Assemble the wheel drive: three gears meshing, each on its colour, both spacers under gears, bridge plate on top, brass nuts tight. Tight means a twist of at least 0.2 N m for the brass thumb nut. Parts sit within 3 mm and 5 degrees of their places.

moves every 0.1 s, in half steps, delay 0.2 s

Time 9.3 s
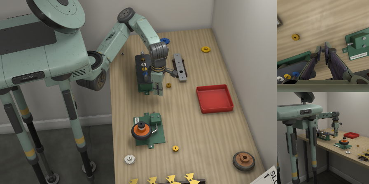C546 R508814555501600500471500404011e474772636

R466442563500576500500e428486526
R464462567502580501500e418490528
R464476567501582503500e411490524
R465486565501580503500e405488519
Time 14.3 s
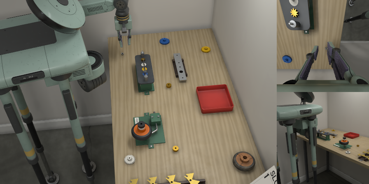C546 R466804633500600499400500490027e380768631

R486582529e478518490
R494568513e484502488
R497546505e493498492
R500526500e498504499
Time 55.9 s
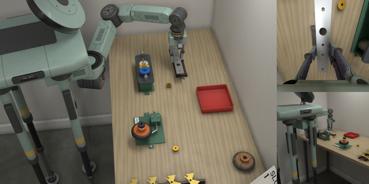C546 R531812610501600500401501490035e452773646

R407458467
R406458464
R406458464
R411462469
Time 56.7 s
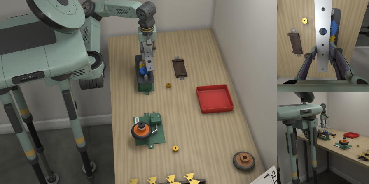C546 R495796597501600500401501490035e427766646

R493524497
R496514498
R500504500
hold
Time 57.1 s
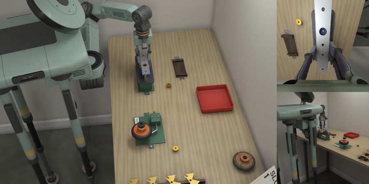C546 R491800595500600500401500490035e423768647

hold
R500500500
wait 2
R500506500
R498510499
R500512500e494500499
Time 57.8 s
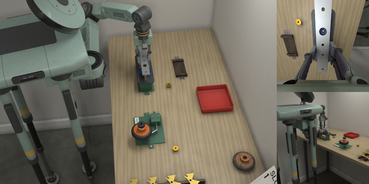C546 R491800596500600500401500490035e423769647

R500512500
R500512500e492498498
R500514500e486490496
R499514502e484484492
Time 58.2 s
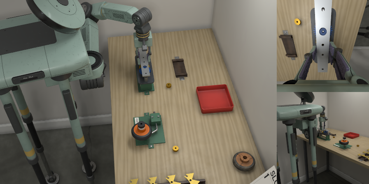C546 R491803595500600500401500490035e422769647

R500512500e486486493
R500508500e492490494
hold
hold
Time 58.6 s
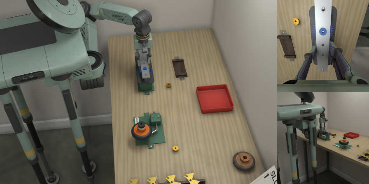C546 R491805596500600500401500490035e419767646

R500502500500500500510
R500502500500500500508
hold
hold
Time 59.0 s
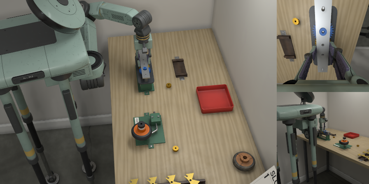C546 R491806596500600500401500490035e419766645

R500498500
R500486500
R501470498
R502450490500498500500
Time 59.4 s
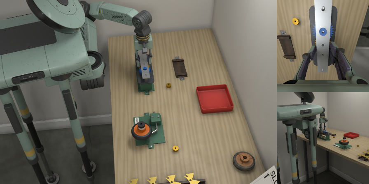C546 R491806596500600500401500490043e419766646

R505440480500492500500
R512454457500482500500e541468488
R520480434500472500497e561470489
R527504415500466500500e579472487
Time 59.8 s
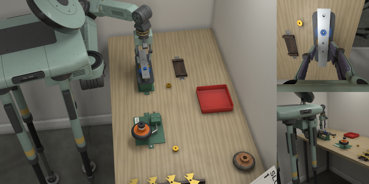C546 R492797594500600500401500488043e421761644

R527514405500462500500e592476484
R527518400500460500500e608490482
R529520401498460499500e614500479
R530520399498460499500e622506471
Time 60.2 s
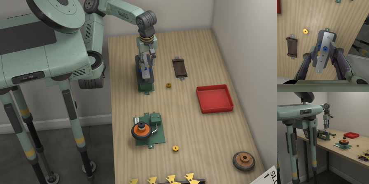C546 R497795577500600501407500464040e437755641

R529520401498460499500e622512463
R530520399498460499500e624518453
R530520399498460499500e622522443
R529518401498460499500e617526436
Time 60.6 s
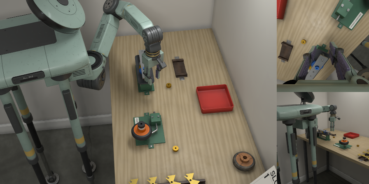C546 R503799556500600501421500439040e462755634

R528520398498458499500e606522426
R530520399498458499500e593518420
R530520399498460499500e577508417
R530518399498460499500e572512413
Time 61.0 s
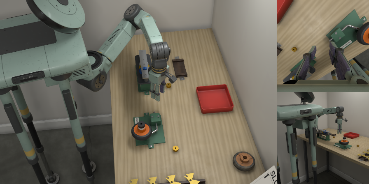C546 R509803535499600500442500419040e486759620

R529520401499458497500e562510410
R530520404499460497500e558520410
R531520402498460499500e548514408
R531520402498460499500e535502408
